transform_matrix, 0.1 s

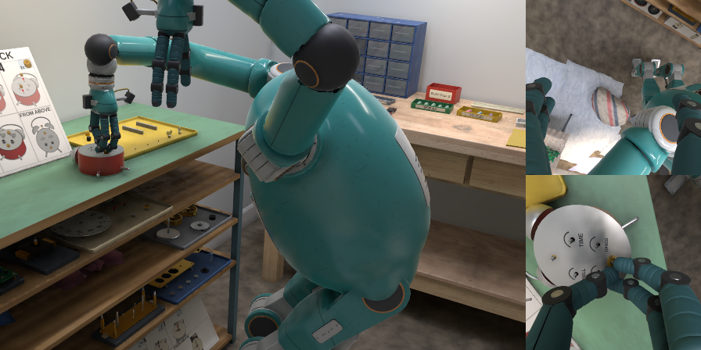R 519 -33 71, 2 1 -100, -75 66 -1, 0, tips 0 -3 142, 12 8 143, -12 -1 143. L 247 363 328, 0 0 -100, 0 -100 0, 126, tips 0 75 145, 12 -74 147, -12 -74 147. Base. Camera 14 1334 559, 8 -93 -36, -99 -11 6
right matrix: -0.656 -0.754 0.016 0.519 -0.754 0.656 0.009 -0.033 -0.017 -0.006 -1.000 0.071; gripper: 0.000; thumb: 0.000 -0.003 0.142; index: 0.012 0.008 0.143; middle: -0.012 -0.001 0.143
left matrix: 1.000 0.000 0.002 0.247 0.000 -1.000 -0.001 0.363 0.002 0.001 -1.000 0.328; gripper: 0.126; thumb: 0.000 0.075 0.145; index: 0.012 -0.074 0.147; middle: -0.012 -0.074 0.147
base: 0.000 0.000 0.000

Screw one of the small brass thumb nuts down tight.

right matrix: -0.660 -0.751 0.009 0.518 -0.751 0.660 -0.004 -0.038 -0.003 -0.009 -1.000 0.057; thumb: 0.000 0.023 0.123; index: 0.012 -0.014 0.133; middle: -0.012 -0.019 0.132
left matrix: 1.000 -0.001 0.000 0.248 -0.001 -1.000 0.000 0.362 0.000 0.000 -1.000 0.328
